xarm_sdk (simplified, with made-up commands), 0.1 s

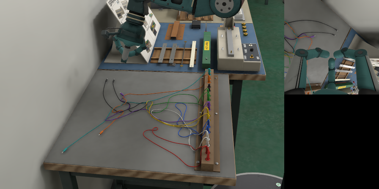R 551 -99 132, 31 -30 -90, -7 -95 30, 13, tips 0 -15 137, 13 7 136, -13 7 136. Base. Camera 289 978 677, 16 -83 -54, -99 -16 -6
arm.set_servo_cartesian([551.1, -99.3, 132.4, 161.7, -18.1, 1.8])
arm.set_gripper_position(77)
arm.move_thumb(0.0, -15.3, 136.6)
arm.move_index(12.8, 7.4, 136.3)
arm.move_middle(-12.8, 7.4, 136.4)
base.move(0.0, 0.0, 0.0)

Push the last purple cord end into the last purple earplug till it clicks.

arm.set_servo_cartesian([555.4, -65.5, 125.1, 171.6, -13.1, -14.8])
arm.set_gripper_position(79)
arm.move_thumb(0.0, -15.5, 136.8)
arm.move_index(13.1, 7.4, 136.5)
arm.move_middle(-13.1, 7.4, 136.6)
